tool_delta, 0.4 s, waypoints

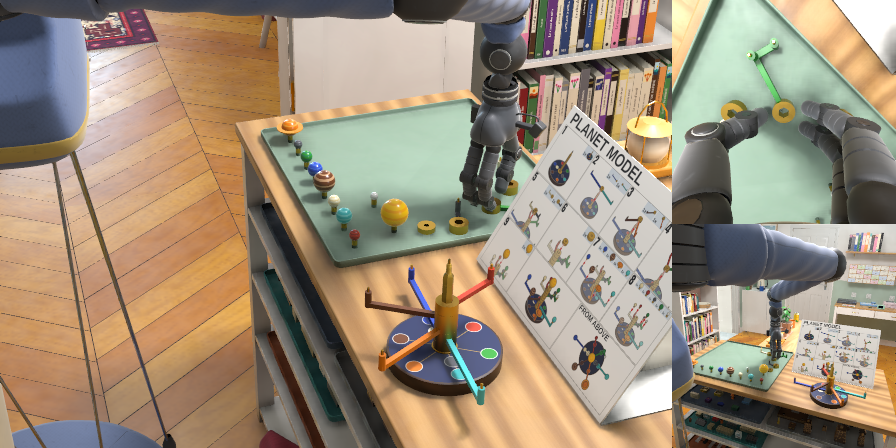R 268 1004 1703, 0 100 -1, -60 -1 -80, 42, tips 0 -33 177, 15 31 178, -15 32 178. Base. Camera 1047, 0 53 85, 100 1 0

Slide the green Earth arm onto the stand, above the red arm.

R501500517500500500499t500500500i500500500m500500500 B500500500
